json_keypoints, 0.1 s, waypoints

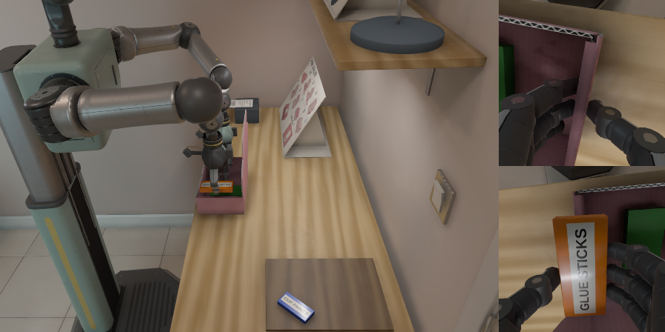R 415 -64 125, 0 -2 -100, 13 99 -2, 40, tips 0 -28 144, 23 31 146, 0 30 146, -23 29 146. L 438 166 56, -1 -17 -99, 3 98 -17, 5, tips 0 12 145, 23 -9 147, 0 -11 146, -23 -24 146. Base. Camera 471 -1100 903, 4 82 -57, 100 -7 -4
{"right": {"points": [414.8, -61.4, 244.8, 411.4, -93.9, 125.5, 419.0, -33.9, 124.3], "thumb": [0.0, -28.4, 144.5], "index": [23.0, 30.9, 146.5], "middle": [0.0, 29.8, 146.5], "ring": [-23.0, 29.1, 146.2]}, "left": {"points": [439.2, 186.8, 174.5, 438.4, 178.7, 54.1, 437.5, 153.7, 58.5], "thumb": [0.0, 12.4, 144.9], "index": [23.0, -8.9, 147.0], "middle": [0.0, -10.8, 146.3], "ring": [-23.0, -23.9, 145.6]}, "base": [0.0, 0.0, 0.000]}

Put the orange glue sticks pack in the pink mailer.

{"right": {"points": [420.6, -32.6, 243.6, 418.0, -57.7, 124.0, 423.5, -11.6, 123.2], "thumb": [0.0, -21.1, 142.8], "index": [23.0, 28.9, 146.0], "middle": [0.0, 24.1, 145.5], "ring": [-23.0, 23.6, 145.2]}, "left": {"points": [438.9, 186.4, 174.1, 438.0, 175.7, 54.1, 437.3, 156.0, 57.6], "thumb": [0.0, 5.1, 142.5], "index": [23.0, -4.3, 145.8], "middle": [0.0, -4.2, 143.5], "ring": [-23.0, -24.1, 145.5]}, "base": [-0.4, 0.2, 0.000]}
